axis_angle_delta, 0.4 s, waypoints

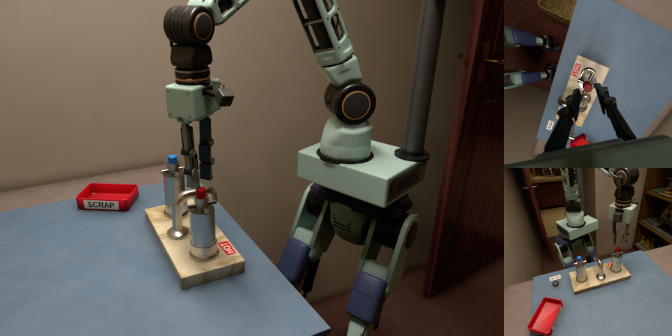R 490 -40 232, -1 1 -100, 95 30 -1, 35. Base. Camera 992 601 581, -66 -65 -39, -70 71 0

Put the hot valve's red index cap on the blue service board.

position: 0.0 0.2 -2.1; rotation: -0.08 -0.06 -1.00 4.4; gripper: 3.5
base: 0.0 0.0 0.0
